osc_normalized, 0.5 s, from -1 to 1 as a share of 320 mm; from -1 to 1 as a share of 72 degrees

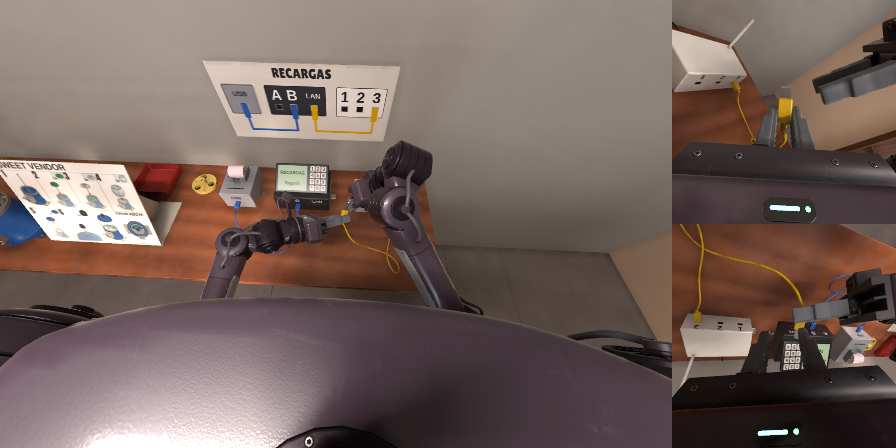R 435 -38 282, 18 30 -94, -35 91 23, 34. L 430 1 231, 42 -88 -20, -56 -43 71, 15. Base. Camera 118 4 768, 48 3 -88, 6 -100 0

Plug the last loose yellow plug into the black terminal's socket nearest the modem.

[0.024, -0.084, -0.069, -0.277, -0.111, 0.391, 0.39, 0.108, 0.119, -0.211, 0.321, 0.137, 0.144, 1.00, 0.000, 0.000, 0.000]
